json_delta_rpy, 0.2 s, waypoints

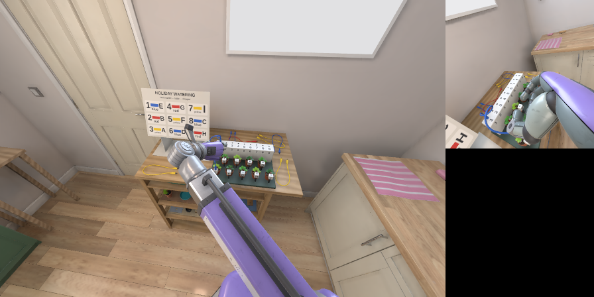R 511 398 1237, 75 35 -56, 35 -93 -11, 7, tips 18 29 104, 18 66 105, 6 36 87, -8 32 78, -18 32 70. Base. Head 18 43. Camera 32 198 1686, 70 23 -68, 31 -95 0

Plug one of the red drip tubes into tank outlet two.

{"arm": {"rotation": {"roll": 0.1, "pitch": -0.2, "yaw": 0.0}, "thumb": {"thumb_x": -0.4, "thumb_y": 0.1, "thumb_z": 0.6}, "index": {"index_x": 0.0, "index_y": -0.1, "index_z": -0.1}, "middle": {"middle_x": 0.2, "middle_y": 0.0, "middle_z": -0.2}, "ring": {"ring_x": 0.0, "ring_y": -0.6, "ring_z": -1.0}, "little": {"little_x": 0.5, "little_y": 0.4, "little_z": -0.3}}, "base": {"forward": 56.9, "left": 10.7, "turn_left": 0.0}}
